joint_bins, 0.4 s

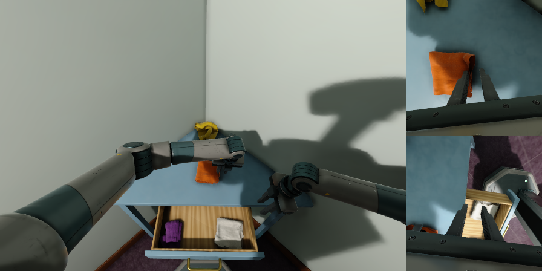R joints 33 59 -69 127 -123 70 -26, 383 -243 872, 0 24 -97, -100 2 0, 34. L joints 56 0 -89 77 -136 86 -102, 569 -93 837, 19 9 -98, -2 -100 -9, 28. Torso joints 873. Base. Head 0 49. Camera 134 -3 1596, 66 0 -75, 0 -100 0

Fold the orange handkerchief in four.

128 128 128 128 128 128 128 68 132 151 133 161 141 139 131 55 128 128 128 128 128 128
